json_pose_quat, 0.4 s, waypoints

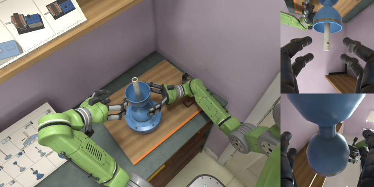R 550 -21 1042, 37 91 18, -93 38 1, 126, tips 18 -74 147, 18 74 147, -18 73 147, -18 -74 146. L 524 117 1206, 24 -78 -58, 95 30 0, 56, tips 18 36 146, 18 -36 146, -18 -36 146, -18 36 146. Base. Camera 130 231 1786, 50 -28 -82, -63 -77 -12
{"right": {"position": [0.550, -0.021, 1.042], "rotation": [0.636, -0.356, 0.534, 0.429], "gripper": 0.126, "thumb": [0.018, -0.074, 0.147], "index": [0.018, 0.074, 0.147], "middle": [-0.018, 0.073, 0.147], "ring": [-0.018, -0.074, 0.146]}, "left": {"position": [0.524, 0.117, 1.206], "rotation": [0.369, 0.525, 0.717, -0.272], "gripper": 0.056, "thumb": [0.018, 0.036, 0.146], "index": [0.018, -0.036, 0.146], "middle": [-0.018, -0.036, 0.146], "ring": [-0.018, 0.036, 0.146]}, "base": [0.000, 0.000, 0.000]}

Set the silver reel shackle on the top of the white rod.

{"right": {"position": [0.530, -0.073, 1.043], "rotation": [0.628, -0.345, 0.544, 0.438], "gripper": 0.124, "thumb": [0.018, -0.068, 0.147], "index": [0.018, 0.068, 0.147], "middle": [-0.018, 0.068, 0.147], "ring": [-0.018, -0.068, 0.146]}, "left": {"index": [0.018, -0.036, 0.147]}}
